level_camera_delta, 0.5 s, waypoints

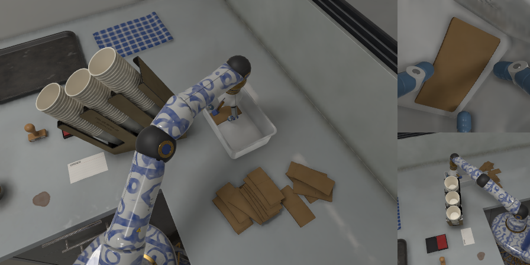R 74 801 588, -9 98 17, -44 -19 88, 74, tips 0 -45 147, 39 22 147, -39 23 147. Base. Camera 831, -2 86 52, 100 3 0

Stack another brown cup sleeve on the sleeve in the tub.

R503458494502500499501t500500500i501500500m499500500 B500500500
